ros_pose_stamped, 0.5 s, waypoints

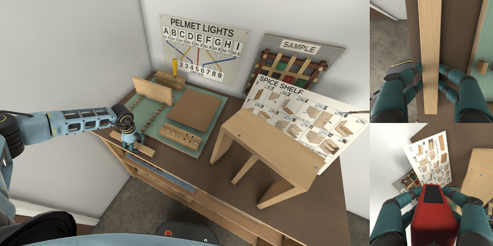R 364 -400 468, 63 1 -78, -60 64 -48, 34, tips 19 -23 130, 19 27 130, -19 24 130, -19 -25 131. L 456 294 17, 0 1 -100, 94 -34 -1, 22, tips 18 18 130, 19 -21 131, -19 -20 131, -19 18 130. Base. Head 8 52. Camera 128 10 656, 61 9 -79, 14 -99 0
right_pose: {position: {x: 0.3639, y: -0.4003, z: 0.4681}, orientation: {x: -0.400, y: 0.854, z: -0.137, w: 0.302}}
right_gripper: {position: 0.0338}
right_thumb: {thumb_x: 0.0189, thumb_y: -0.0234, thumb_z: 0.1301}
right_index: {index_x: 0.0186, index_y: 0.0265, index_z: 0.1304}
right_middle: {middle_x: -0.0186, middle_y: 0.0241, middle_z: 0.1300}
right_ring: {ring_x: -0.0186, ring_y: -0.0252, ring_z: 0.1307}
left_pose: {position: {x: 0.4558, y: 0.2943, z: 0.0165}, orientation: {x: -0.817, y: -0.576, z: -0.001, w: 0.004}}
left_gripper: {position: 0.0222}
left_thumb: {thumb_x: 0.0183, thumb_y: 0.0177, thumb_z: 0.1295}
left_index: {index_x: 0.0186, index_y: -0.0208, index_z: 0.1308}
left_middle: {middle_x: -0.0186, middle_y: -0.0203, middle_z: 0.1311}
left_ring: {ring_x: -0.0186, ring_y: 0.0183, ring_z: 0.1301}
base: {forward: 0.0000, left: 0.0000, turn_left: 0.000}
head: {pan: 0.139, tilt: 0.906}

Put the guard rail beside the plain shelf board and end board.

right_pose: {position: {x: 0.3634, y: -0.4002, z: 0.4690}, orientation: {x: -0.400, y: 0.854, z: -0.137, w: 0.303}}
right_gripper: {position: 0.0187}
right_thumb: {thumb_x: 0.0180, thumb_y: 0.0129, thumb_z: 0.1118}
right_index: {index_x: 0.0216, index_y: -0.0275, index_z: 0.0834}
right_middle: {middle_x: -0.0156, middle_y: -0.0279, middle_z: 0.0850}
right_ring: {ring_x: -0.0156, ring_y: 0.0298, ring_z: 0.0847}
left_pose: {position: {x: 0.4557, y: 0.2948, z: 0.0765}, orientation: {x: -0.817, y: -0.576, z: -0.002, w: 0.004}}
left_gripper: {position: 0.0074}
left_thumb: {thumb_x: 0.0184, thumb_y: -0.0196, thumb_z: 0.1041}
left_index: {index_x: 0.0186, index_y: 0.0309, index_z: 0.0841}
left_middle: {middle_x: -0.0186, middle_y: 0.0323, middle_z: 0.0822}
left_ring: {ring_x: -0.0186, ring_y: -0.0310, ring_z: 0.0855}
